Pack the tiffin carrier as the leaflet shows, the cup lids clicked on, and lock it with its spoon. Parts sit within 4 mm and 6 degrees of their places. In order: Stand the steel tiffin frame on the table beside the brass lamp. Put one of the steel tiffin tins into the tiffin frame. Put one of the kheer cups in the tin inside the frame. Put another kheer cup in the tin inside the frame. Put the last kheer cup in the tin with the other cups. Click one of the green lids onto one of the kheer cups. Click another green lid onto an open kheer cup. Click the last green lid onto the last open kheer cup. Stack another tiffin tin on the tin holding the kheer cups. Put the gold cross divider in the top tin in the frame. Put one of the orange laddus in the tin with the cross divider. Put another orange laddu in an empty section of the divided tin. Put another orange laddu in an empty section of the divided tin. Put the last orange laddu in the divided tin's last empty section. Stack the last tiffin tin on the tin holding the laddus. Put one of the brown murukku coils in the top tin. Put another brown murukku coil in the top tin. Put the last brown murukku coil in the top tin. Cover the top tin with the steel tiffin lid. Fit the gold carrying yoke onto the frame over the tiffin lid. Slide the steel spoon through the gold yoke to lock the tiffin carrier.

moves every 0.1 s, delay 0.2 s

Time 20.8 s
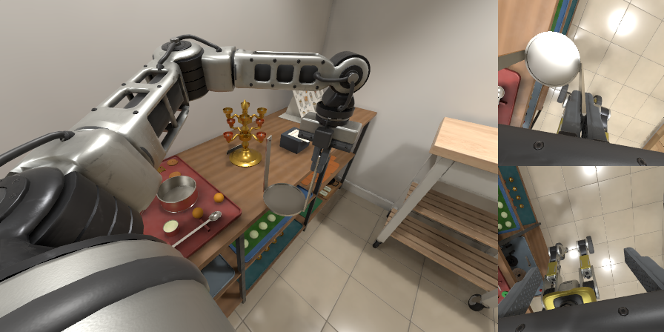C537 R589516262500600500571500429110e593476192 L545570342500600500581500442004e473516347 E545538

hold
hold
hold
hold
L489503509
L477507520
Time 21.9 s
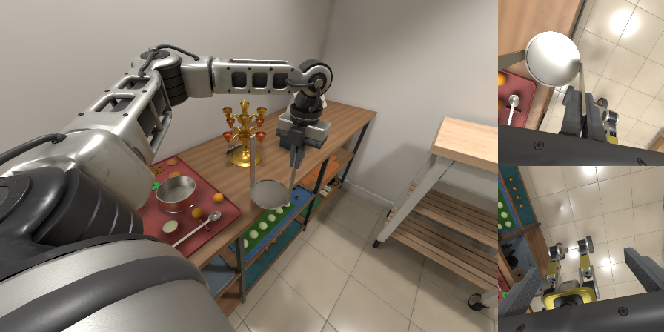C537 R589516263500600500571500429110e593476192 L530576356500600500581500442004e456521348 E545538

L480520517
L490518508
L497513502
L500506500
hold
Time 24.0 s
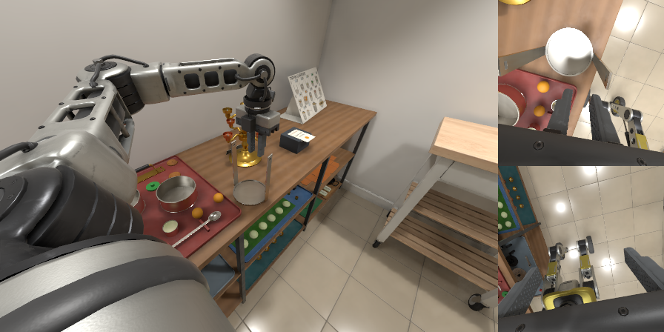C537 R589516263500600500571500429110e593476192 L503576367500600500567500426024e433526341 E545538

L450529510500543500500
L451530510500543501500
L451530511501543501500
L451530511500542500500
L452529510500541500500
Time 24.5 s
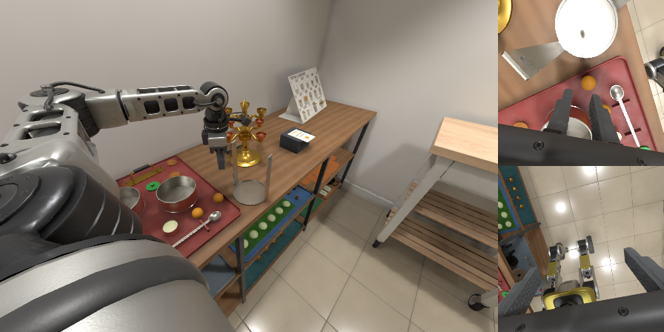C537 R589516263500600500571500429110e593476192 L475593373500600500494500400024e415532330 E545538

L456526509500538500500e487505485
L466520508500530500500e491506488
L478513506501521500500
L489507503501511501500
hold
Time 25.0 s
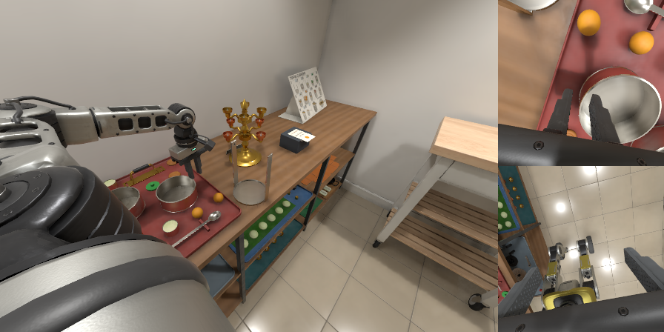C537 R589516262500600500571500429110e593476192 L453606378501600500433501425024e408535323 E545538

L500500500500500500500
hold
L500501500500500500497
L500511500499500500497
L500521499
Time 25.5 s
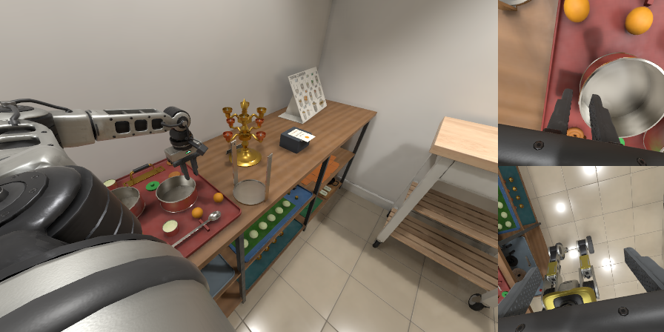C537 R589516263500600500571500429110e593476192 L451607378500600501429501429021e408535323 E545538

L500521500
L500516500
L500509500
hold
hold
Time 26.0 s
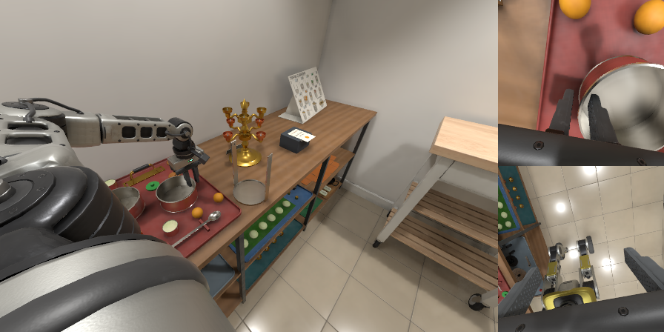C537 R589516263500600500571500429110e593476192 L451616378500600500429500429021e410534325 E545538

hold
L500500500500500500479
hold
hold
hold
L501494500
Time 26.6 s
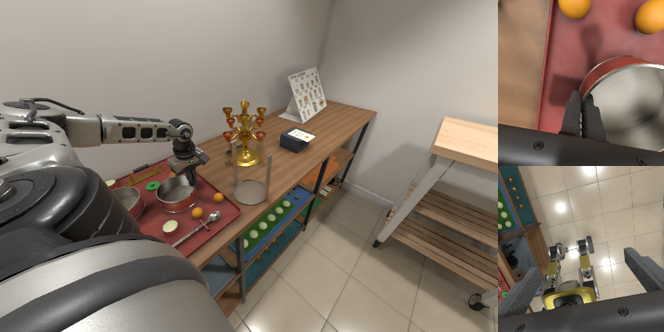C537 R589516263500600500571500429110e593476192 L451616378500600500429500429004e410534325 E545538

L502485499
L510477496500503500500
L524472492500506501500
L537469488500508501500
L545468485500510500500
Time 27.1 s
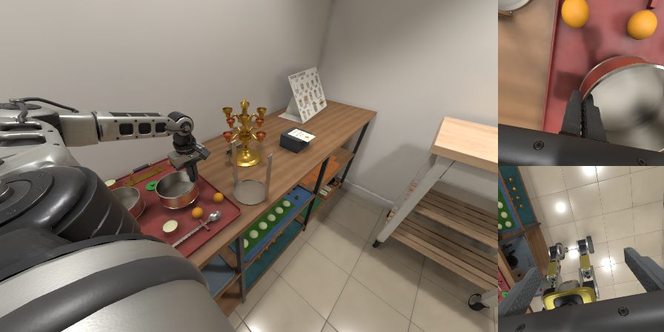C537 R589515263500600500571500429110e593476192 L456607376500600500426500433004e410534324 E545538

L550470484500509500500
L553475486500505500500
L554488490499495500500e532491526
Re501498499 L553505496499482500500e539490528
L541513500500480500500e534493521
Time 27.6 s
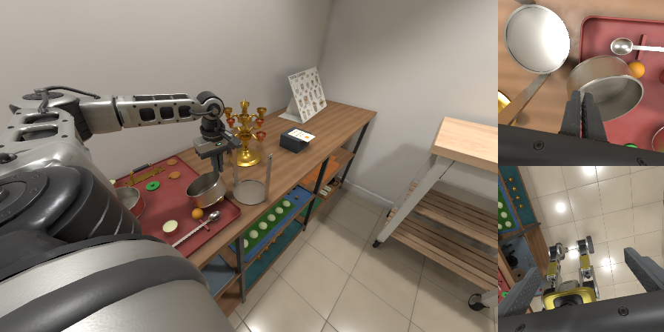C537 R589516263500600500571500429110e593476192 L484594369500600500421500439000e421532335 E545538

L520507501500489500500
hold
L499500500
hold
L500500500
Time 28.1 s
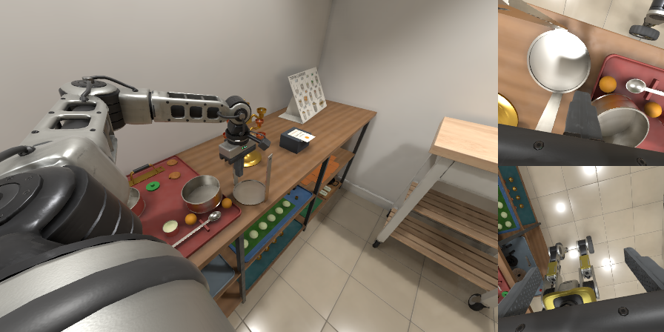C537 R589516263500600500571500429110e593476192 L495597369499600500434499425000e430530340 E545538

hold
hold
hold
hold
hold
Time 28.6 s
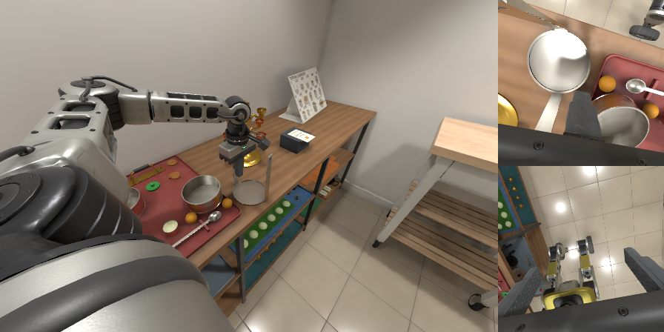C537 R589516263500600500571500429110e593476192 L494597369500600500433500425000e430530340 E545538

hold
L490499494500508500522
L480499489500517500500
L472501489501522500500
L468504493502523499500
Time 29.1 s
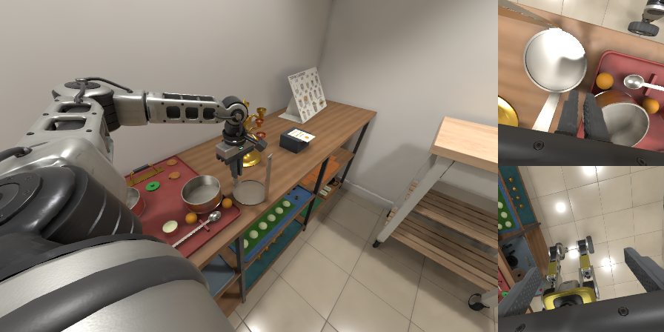C537 R589516263500600500571500429110e593476192 L490597366500600500425500434022e425530337 E545538

L472511504503519497500
L479517514504512496500
L487517518504505497500
L493513516503501498500
L497507510
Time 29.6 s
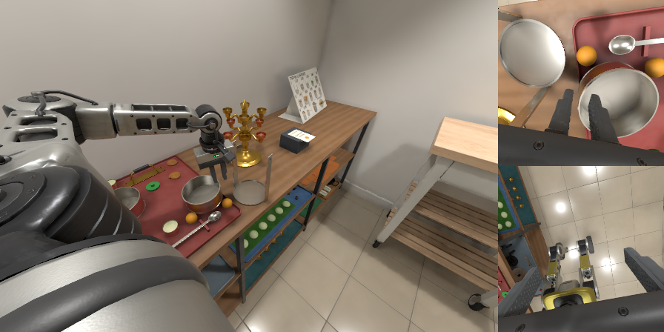C537 R589516263500600500571500429110e593476192 L477603370505600506409507459022e414533329 E545538

hold
hold
hold
L501510500500499499500
L501520500
L500521500
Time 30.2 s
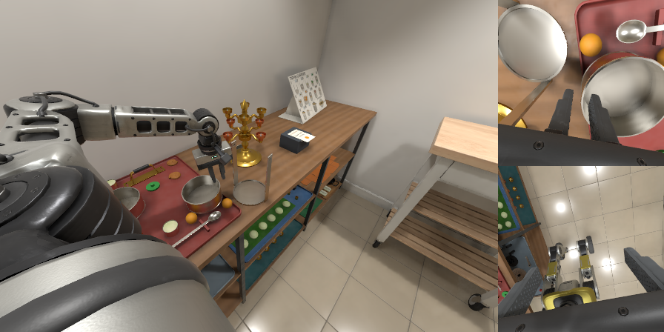C537 R589516263500600500571500429110e593476192 L477605372506600507409509459022e415533330 E545538

L500517500
L500509500
hold
hold
L500500500500500500478
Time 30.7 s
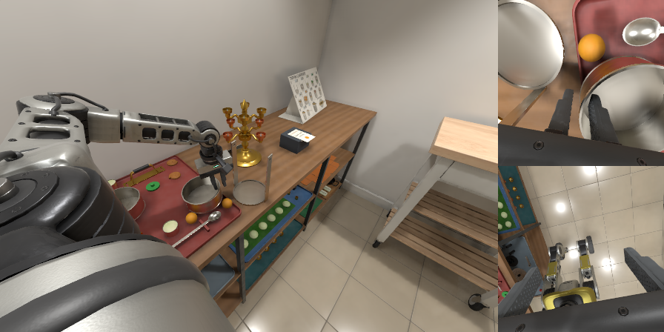C537 R589516263500600500571500429110e593476192 L477614372507600507410509458022e417534331 E545538

hold
hold
hold
L500498500
L500486499
L500473499
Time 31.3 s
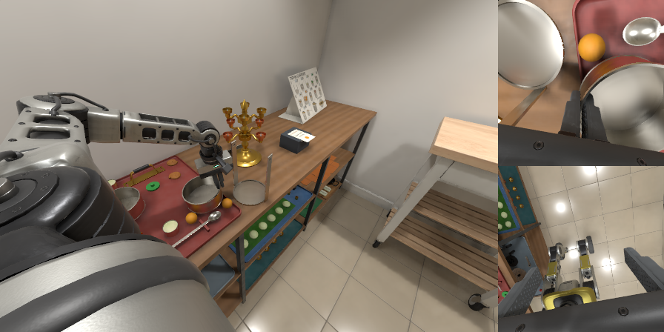C537 R589516263500600500571500429110e593476192 L477614372507600507410509458005e417534331 E545538

L503468496500499501500
L506472491498497502500
L514482482496494503500
L524491478495489504500
L535497489496479503500
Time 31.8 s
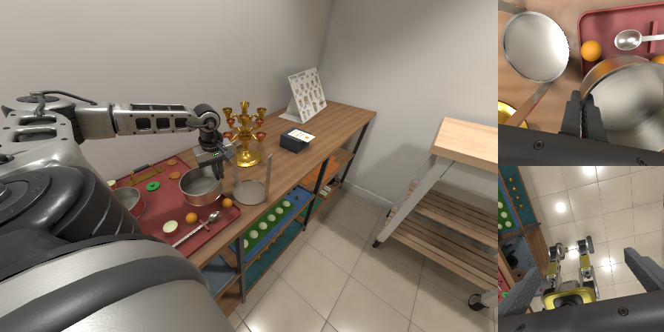C537 R589516263500600500571500429110e593476192 L480600368504600504412506453005e416533330 E545538

Re500500500 L541500504497471502500e539491527
L536502511498472501500
L526501513500479500500
L513501508500489500500
L504500503500496500500
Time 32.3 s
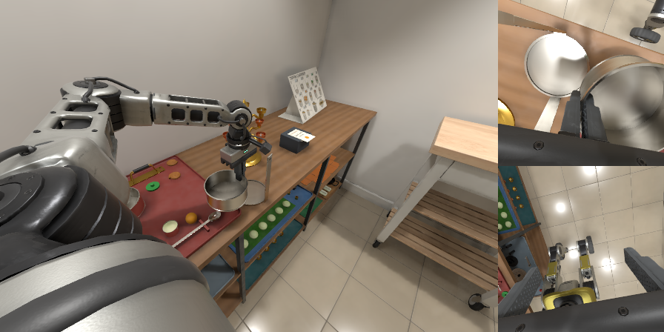C537 R589516263500600500571500429110e593476192 L498600368500600500440500420005e433530342 E545538

hold
hold
L506499509
L513499519
L517500524
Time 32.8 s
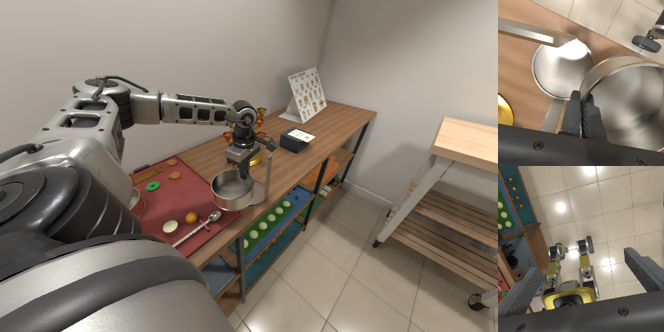C537 R589516263500600500571500429110e593476192 L500600371500600501443500418005e435529343 E545538

L518500526500501500500
L518500526
L518500526
L515501522500500500500
L512504517
